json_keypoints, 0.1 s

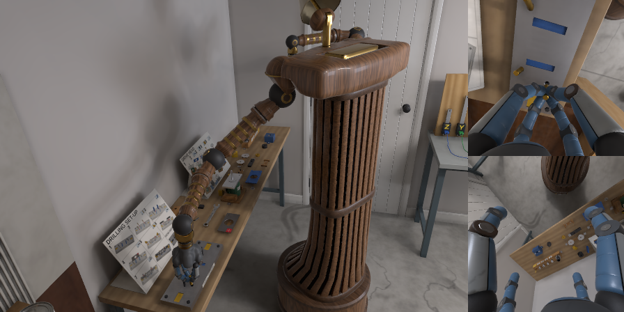R 497 -229 532, 0 0 -100, 71 71 -1, 195, tips 0 -110 179, 109 0 179, 0 109 179, -109 0 179. L -63 925 80, 4 3 -100, 9 -100 -2, 6, tips 0 12 179, 13 0 178, 0 -13 179, -12 0 178. Base. Camera -1095 1319 1195, 74 -49 -46, -58 -81 -8
{"right": {"points": [497.5, -228.5, 651.6, 421.0, -305.3, 532.2, 573.3, -152.9, 531.0], "thumb": [0.0, -109.6, 178.9], "index": [109.4, 0.0, 179.0], "middle": [0.0, 109.4, 179.0], "ring": [-109.4, 0.0, 179.0]}, "left": {"points": [-68.3, 921.9, 200.3, -62.3, 912.5, 80.1, -64.5, 938.1, 80.7], "thumb": [0.0, 12.3, 178.6], "index": [13.2, 0.1, 178.4], "middle": [0.1, -13.1, 179.0], "ring": [-12.5, -0.3, 178.2]}, "base": [0.0, 0.0, 0.000]}

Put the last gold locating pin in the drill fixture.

{"right": {"points": [498.2, -229.0, 651.2, 421.7, -305.6, 531.8, 574.0, -153.3, 530.7]}, "left": {"points": [-69.3, 924.9, 198.3, -62.2, 915.4, 78.4, -64.0, 935.3, 78.4], "thumb": [0.0, -1.6, 169.6], "index": [-6.8, 0.8, 166.3], "middle": [0.1, 8.7, 165.2], "ring": [6.4, -0.4, 166.3]}}
